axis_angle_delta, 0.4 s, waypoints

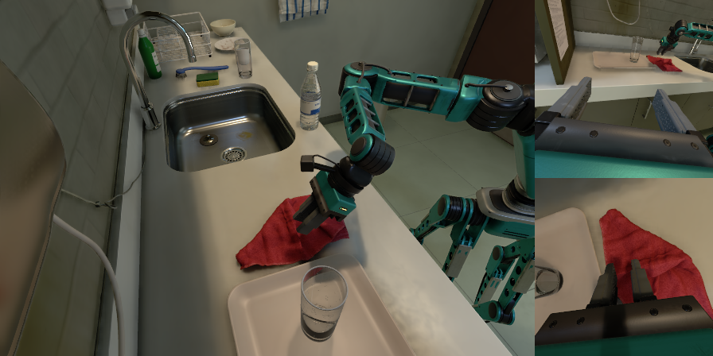R 370 -589 88, 26 -52 -81, -90 -44 0, 24. L 431 115 179, 30 -95 -11, -95 -30 -5, 94. Camera 748 -523 592, -68 -25 -69, -30 95 -5

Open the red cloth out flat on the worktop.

right position: -6.2 8.2 -2.3; rotation: 0.37 0.20 0.91 8.1
left position: 0.0 0.0 0.0
